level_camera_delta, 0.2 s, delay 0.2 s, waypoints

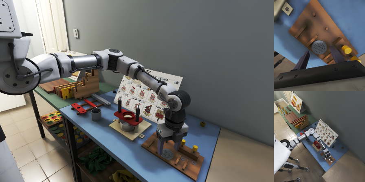R 155 416 394, 0 100 0, 94 0 34, 69. Base. Camera 456, 2 38 92, 100 -6 0

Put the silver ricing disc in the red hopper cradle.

R500520500500500500500 B500500500
